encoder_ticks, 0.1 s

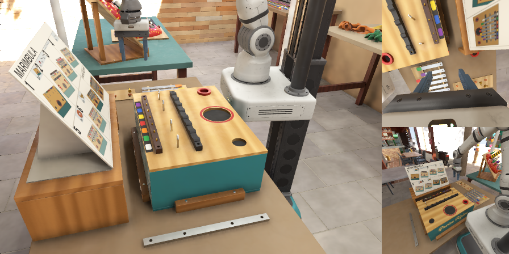R joints -13 16 109 0 55 -78, 519 104 283, 0 0 -100, 100 1 0, 66. Torso joints 485. Base. Camera 404 1092 609, -7 -84 -53, -100 8 1
1902,2232,3290,2049,2672,1165,66,485,0,0,2048

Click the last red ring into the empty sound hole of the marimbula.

1908,2222,3298,2052,2668,1158,66,485,21,1,2099
